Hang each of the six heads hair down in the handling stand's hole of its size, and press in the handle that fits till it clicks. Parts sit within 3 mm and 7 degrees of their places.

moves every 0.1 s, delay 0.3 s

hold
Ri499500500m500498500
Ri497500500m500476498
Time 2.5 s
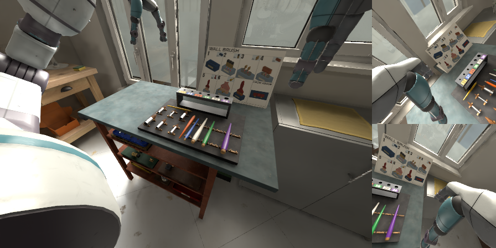C540 R562520316500600500572500569119t521486652i530630654m506630655e624486218 L463516407500600500428500431119t521514652i530370654m506370654e372535344

Ri494500500m501446482
Ri493500499m502433454
Rm502450448
Rm502478462
hold
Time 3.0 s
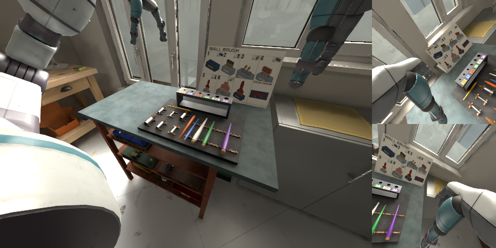C540 R562520316500600500572500569096t521486652i524628653m507577636e624486218 L463516407500600500428500431119t521514652i530370654m506370654e372535344

Rm501498492
Rm500499494
Li499500500m500502500
Li497500500m500524498
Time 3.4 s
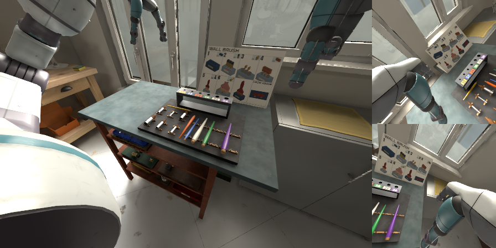C540 R562520316500600500572500569083t521486652i522625654m509555598e624486218 L463516407500600500428500431119t521514652i530370654m506370654e372535344

Li494500500m500554482
Li493500499m502567454
Lm503549448
Lm502522462
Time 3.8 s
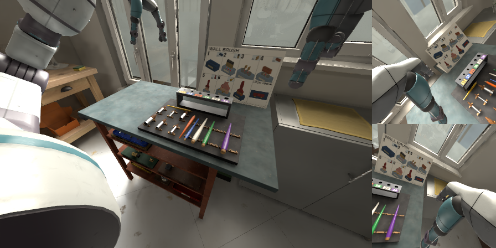C540 R562520316500600500572500569083t521486652i522625654m508554593e624486218 L463516407500600500428500431110t521514652i527370653m506396651e372535344

hold
Lm500502492
Lm500501494
hold
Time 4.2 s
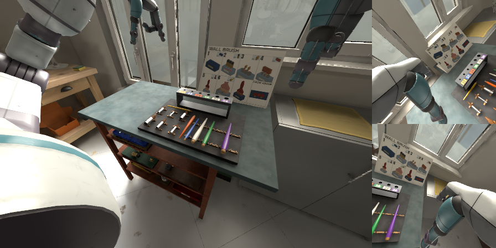C540 R562520316500600500572500569083t521486652i522625654m508554593e624486218 L463516407500600500428500431084t521514652i522374654m508445599e372535344

L501500499
L503499498501501500500
L505498498502503501500
L507498497502504501500
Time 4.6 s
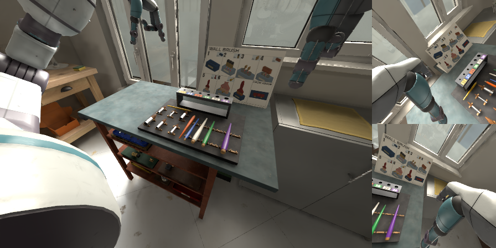C540 R562520316500600500572500569083t521486652i522625654m508554593e624486218 L463516407500600500428500431083t521514652i522375654m508446593e372535344

L509497495502504501500
L509497494503504502500
L510497493503505502500
L511497492503506502500e498488497
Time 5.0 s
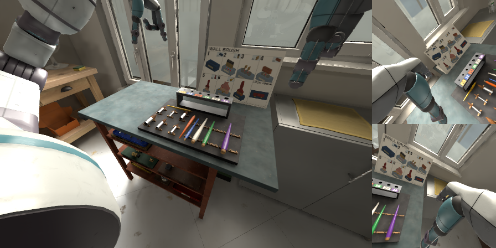C540 R562520316500600500572500569083t521486652i522625654m508554593e624486218 L466515406498600503425501434083t521514652i522375654m508446593e372533344

L511497492504507502500e496486495
L510497491504507502500e496487495
L510498490504507502500e495487494
L510500490504507502500e494488493
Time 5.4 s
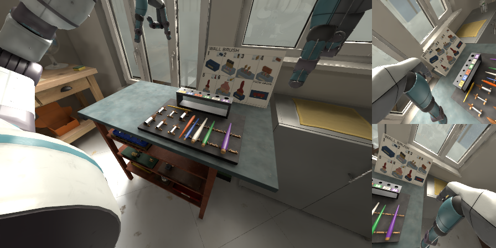C540 R562520316500600500572500569083t521486652i522625654m508554593e624486218 L470513403495600509419501441083t521514652i522375654m508446593e371527343

L508500490504507502500e493486491
L506502489504507502500e492488490
L504502490504507502500e491486488
L502503489503507502500e491487488
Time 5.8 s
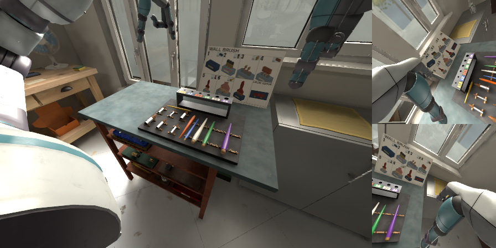C540 R562520316500600500572500569083t521486652i522625654m508554593e624486218 L474513399493599515413501450083t521514652i522375654m508446593e369521340

L499505490503506502500e489489486
L498507490503506501500e488490484
L496508491502506501500e487491483
L494509491501505500500e487492482
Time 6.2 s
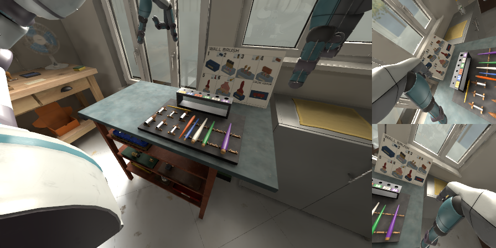C540 R562520316500600500572500569083t521486652i522625654m508554593e624486218 L475515394491597522409501459083t521514652i522375654m508446593e364515334

L492510491501505500500e486494481
L490510491501504500500e485495480
L490511492501504499500
L489512493501503498500
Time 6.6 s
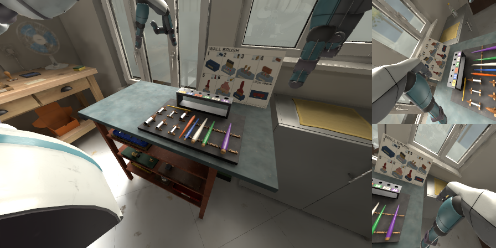C540 R562520316500600500572500569083t521486652i522625654m508554593e624486218 L473518391492596525406501467083t521514652i522375654m508446593e359511326

L489513493500503498500
L489513493500503498500e487503481
L489513493500502498500e488506483
L489512494499501498500e488506483
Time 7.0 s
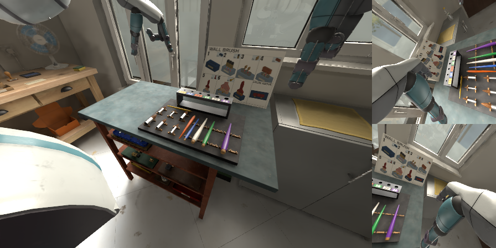C540 R562520316500600500572500569083t521486652i522625654m508554593e624487218 L468524387495596527404503471083t521514652i522375654m508446593e352510317

L490511494499501497500e490505484
L491511494499502497500e490506485
L492510495e491506487
L493510495499501498500e493506489
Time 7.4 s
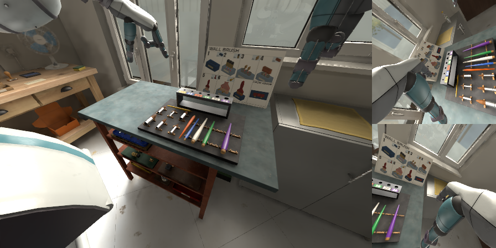C540 R562520316500600500572500569083t521486652i522625654m508554593e624486218 L464529384500596526404507474083t521514652i522375654m508446593e347512310

L495508496499501498500e493506490
L495507497500500498500e495505491
L496505497500500498500
L497504498
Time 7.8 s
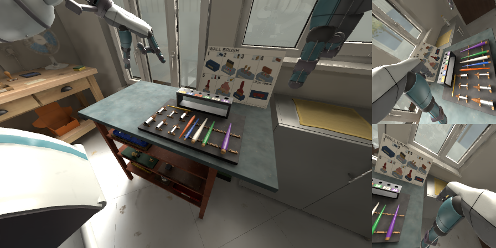C540 R562520316500600500572500569083t521486652i522625654m508554593e624486218 L461533382503597526403510476083t521514652i522375654m508446593e344515305

L499502499
hold
hold
L500500500
